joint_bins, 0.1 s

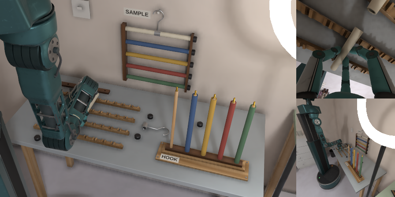R joints -62 0 97 40 -92 98, 160 302 750, 0 0 -100, 84 -54 -1, 24, tips 0 -21 155, 17 10 153, -17 10 153. Torso joints 694. Base. Camera 139 -746 1759, 23 73 -64, 96 -29 2

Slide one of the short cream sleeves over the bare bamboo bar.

128 128 133 128 124 132 15 128 128 128 128 128 128 128 128 128 128 128 128 128
